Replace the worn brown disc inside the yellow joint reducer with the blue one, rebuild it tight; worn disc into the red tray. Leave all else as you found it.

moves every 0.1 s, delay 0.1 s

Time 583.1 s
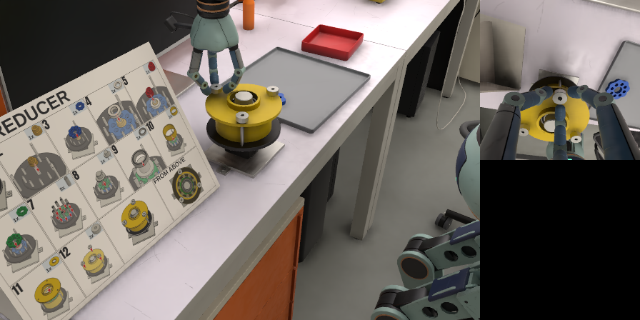C540 R488636475500600500577500564028t500478647i519511647m481511646e559525460

hold
hold
hold
R500501499
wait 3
R500500501500499500500t500505500i495497500m503498501
R500500501500498500500
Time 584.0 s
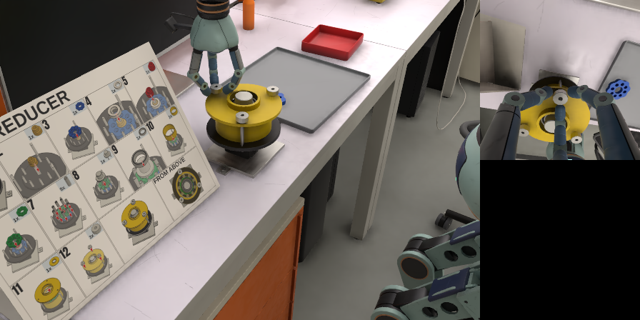C540 R488636475500600500577500564028t500478647i519511647m481511646e558525460

R500500500500496500500t500505500m504497500
R500500500500491500500t500501500i499499500m505497500
R501500500500481500500m503498499
R501500500500471500500t500506497i492495496m507496496
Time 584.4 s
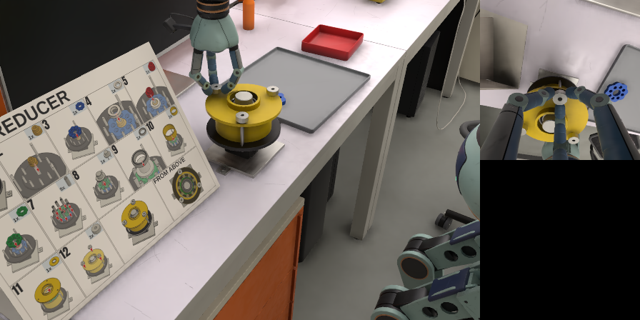C540 R488636475500600500569500572021t500481647i516510647m484509648e558525460

R500500500500459500500t500511495i487492493m511494494
R500500500500449500500t500513494i486491492m512495493
R500499500500445500500
R500499500500444500500t500512495i486489492m514495493
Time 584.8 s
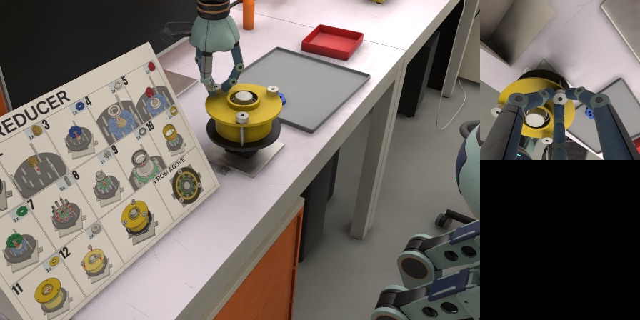C540 R488636475500600500521500598019t500482647i514510647m484507646e559525460

R500499500500444500500t500513494i485488490m516495492
R500498500500445500500i484487490m517494492
R500498500500444500500t500513494
R500498500500444500500m517494492
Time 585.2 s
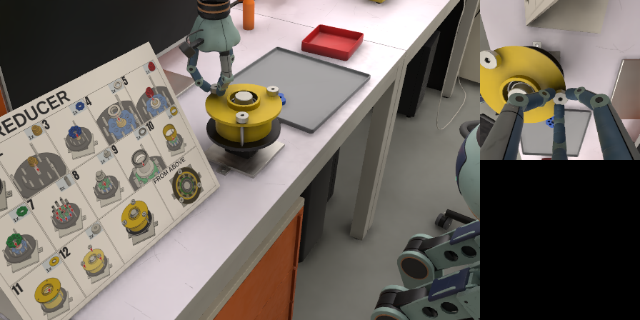C540 R488636475500600500442500581018t500483646i514510647m485507646e559525460

R500498500501444500500
R499498500501444500500
R500498500500444500500i484486490m517495491
R500498500500444499500
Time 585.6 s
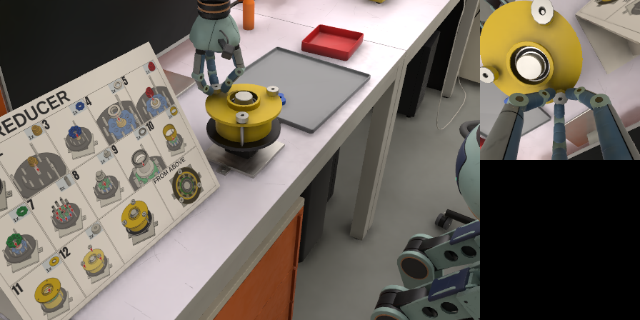C540 R488636475500600500401500511018t500483646i514510647m485507646e559525460

R500498499500444499500
R500498499500444500500
R500498499500444500500
R500498499500444500500
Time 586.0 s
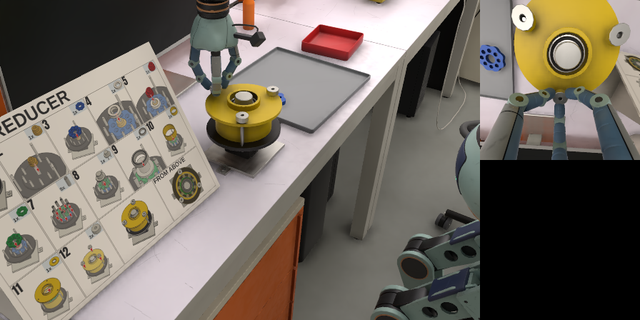C540 R488636475500600500426500433018t500483647i515509647m485508646e559525460

R501498499500444500500
R501498499500445500500
R501499500501444500500i484487489m516496492
R500500500501443500500
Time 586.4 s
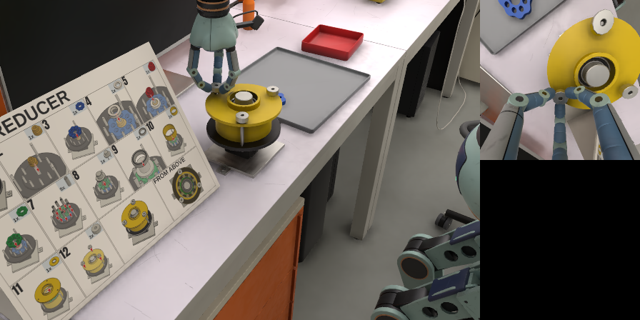C540 R488635475500600500499500400018t500483647i516509647m486508646e559524460

R500500500500444500500
R501500500500446499500i482488489m514494493
R501500500500455500500
R501500500500468500500i480490489m512491493
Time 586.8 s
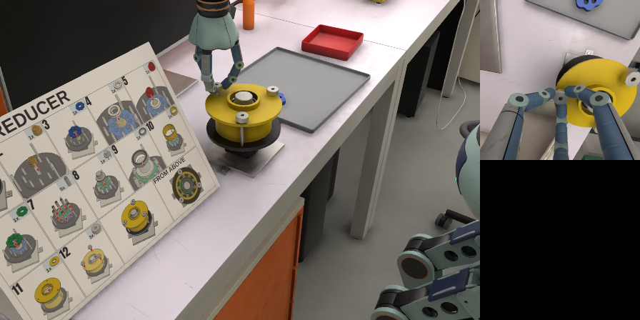C540 R487635475500600500574500433018t500483647i517506647m488510645e559524460

R501500500500483500500i480491489
hold
Rt501512494i483492491m510493495
Rt501513494i481491490m512493494
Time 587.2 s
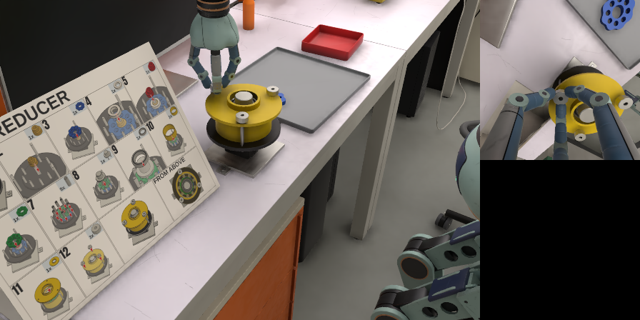C540 R488635475500600500591500458018t500483647i517508647m487509646e559524460

R501498500t501514493i480490489m513492493
R502487501500502500500i481489489
R504477502500507500500t501514493
R512478505500522500500t501511495i485489491m512495494
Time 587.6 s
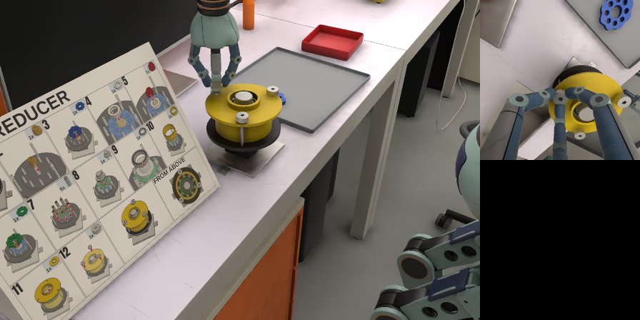C540 R488632475500600500589500455018t500483646i515509647m486508646e561522460

R521487509500538500500t501509496i487491493m510497496
R527495511500548500500t501510495i487490492m511496495
R530499512500553500500t501511495i484489491m513495494
R531501513499554499500t501513494i483488489m515493492
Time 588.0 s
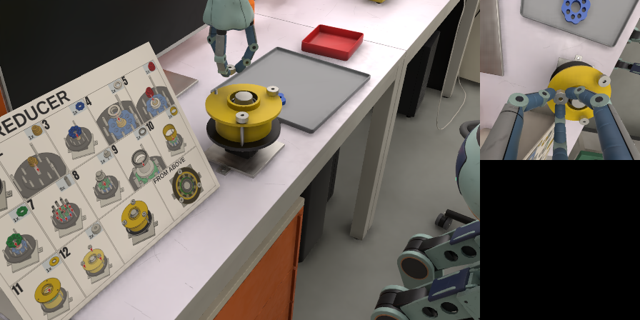C540 R496627478499600500558501419019t500483646i515509647m485509646e567516461

R530501513499554499500t501513494i482488489
R530501513500555500500t501513494
R530502513500555500500
R530505512500554499500
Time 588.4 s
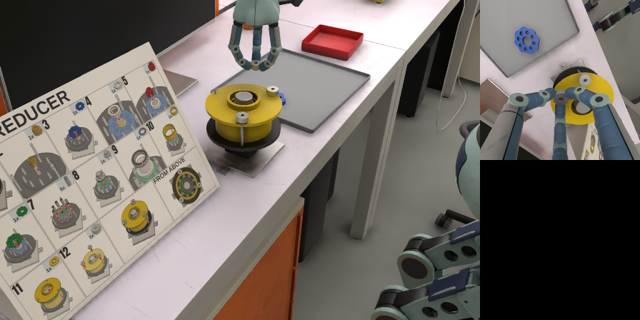C540 R509627484499600500480500402018t500483646i515509647m486509646e574511463

R530509513500554499500
R530512513500555500500
R530514513500555500500
R531515512500555500500
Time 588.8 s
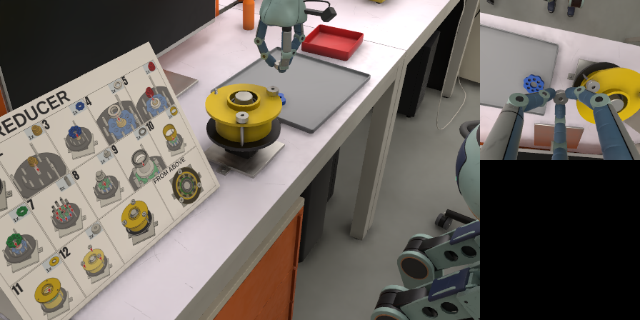C540 R522631490499600500415499447018t500483646i515509647m486509646e580508465

R530516512500552500500
R526518511500546500500
R521521509500538499500
R512522505500524499500
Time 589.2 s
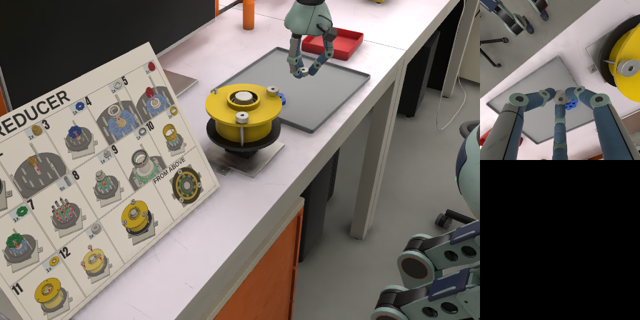C540 R535638495499600500402499521018t500483646i515509647m486509646e582507468

R505520502500510500500
R501512501t501511495i485489491m512495494
Rt501509496i487491493m509497496
R500500500t501509496
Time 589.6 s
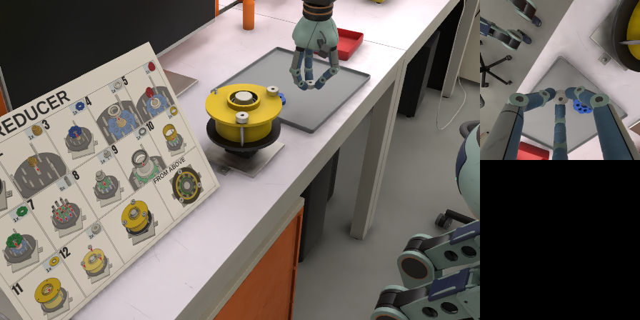C540 R538646497500600500410500543018t500483646i515509647m486509646e579511471

Rt501509496i485490492
R500499500t501509496i485490491
R500491500500496500500
R500485500500489500500
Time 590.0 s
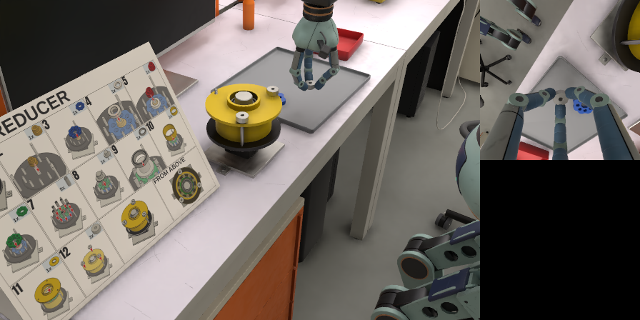C540 R538646497500600500409500543019t500483646i515509647m485509646e579511471

R500498500500476500500
R499516500500464500500
R499527500500456499500t501510496i484490491m510495496
R499530500500455500500t501511495i483489490m512494494
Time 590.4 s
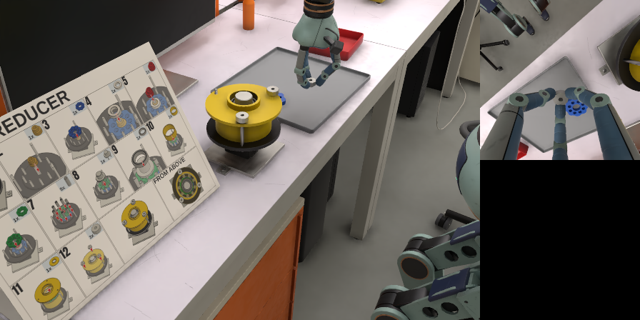C540 R538646497500600500401500510019t500483646i515509647m485509646e579511471

R500530500500463500500t501512494i482488489m514494493
R501528500500474500500t501513493i481487488m515494492
R500524500500486500500t501513494i482487489
R500520500t501512494i483488489
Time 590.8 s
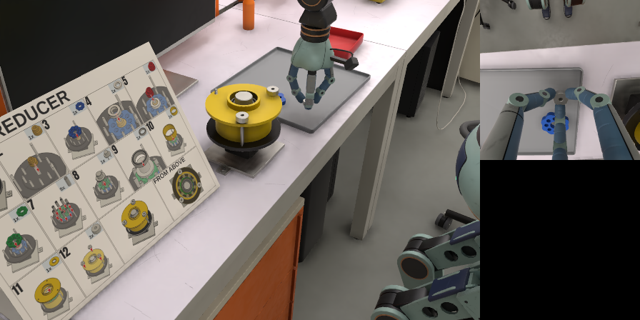C540 R538659497500600500410500457018t500484646i515509647m485509646e572518476

R500517500t501508496i487490493m509497496
R500512500t501508496
R500506500t501509496
Rt501509496i485490491
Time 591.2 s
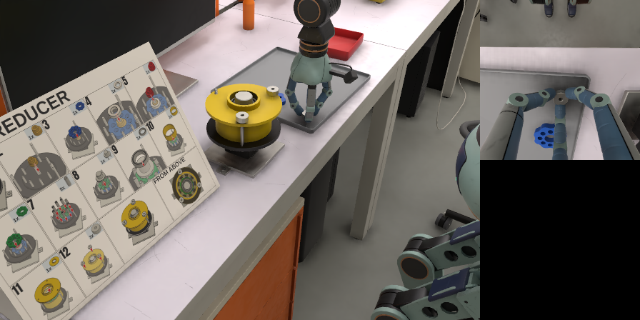C540 R538666497500600500412500453019t500483646i515509647m485509646e568524478

hold
hold
Rt500505498i492495496m505498498
Rt500501500i500500501m501500500
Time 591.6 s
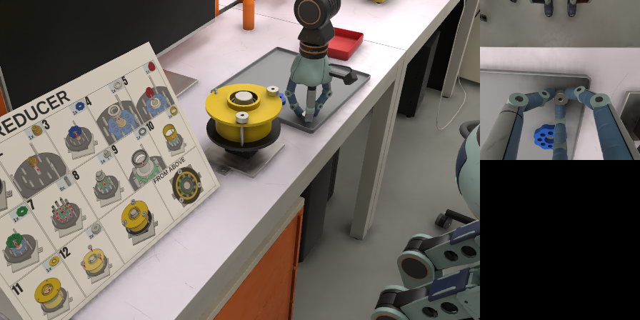C540 R538666497500600500412500453019t500483646i515509646m485509646e567524478

Rt500498500i502501500m498501500
Rt500496500i504502500m497502500
Rt500493499i506503499m494503499
Rt500493500m495503500
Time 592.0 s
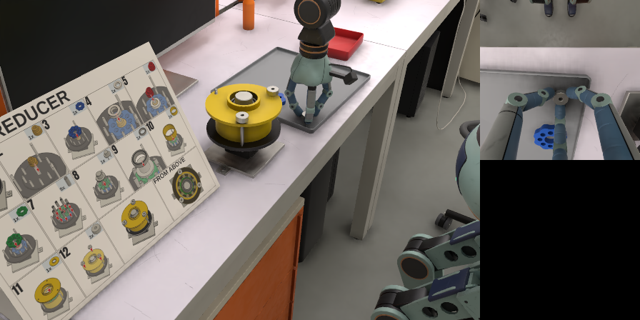C540 R538666497500600500412500453023t500481647i517511647m483510647e568524478

Rt500496500
Ri501500500
hold
hold
R500487500500501500500t500502499i497498499m503498499
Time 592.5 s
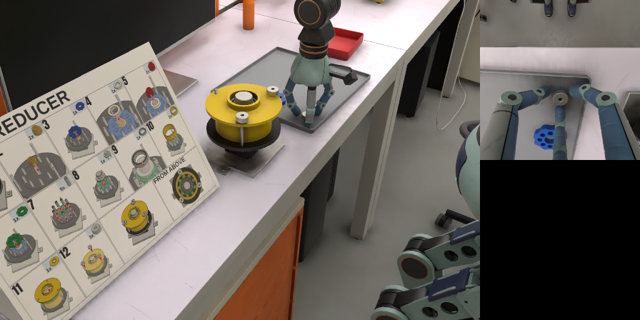C540 R538666497500600500412500453034t500475646i522513646m478513646e567524478

R499473498500503500500t500506498i492495497m508495497
R495464493500513500500t500502499i497498499m503498499
R490461488500525500500t500506498i492496497m507496497
R485456483500536500500t500498502i504502502m496502502
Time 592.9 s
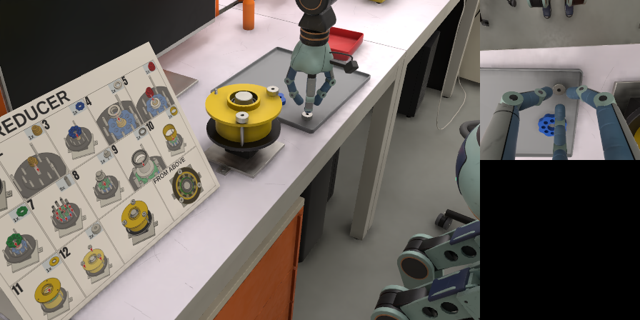C540 R537657495500600500408500461024t500479645i517509645m483510645e572517474

R483453479500544500500
R482454477499547500500
R482459477499548500500
R481469477499550500500i501501500
